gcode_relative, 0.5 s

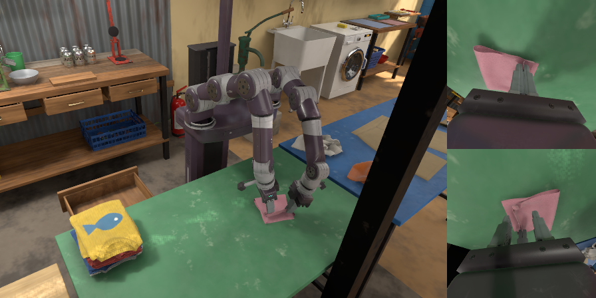R 432 -112 864, 1 27 -96, -93 35 9, 44. L 473 -25 828, -24 -14 -96, 90 -40 -17, 2. Base. Camera 1043 -835 1709, -66 52 -55, 59 81 6

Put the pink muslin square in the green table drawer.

T1 G91 G1 X-47.3 Y46.5 Z4.1 A-2.2 B-8.4 C-3.3 S44.1
T2 G91 G1 X0.1 Y1.4 Z0.5 A-5.8 B1.1 C0.5 S0.0
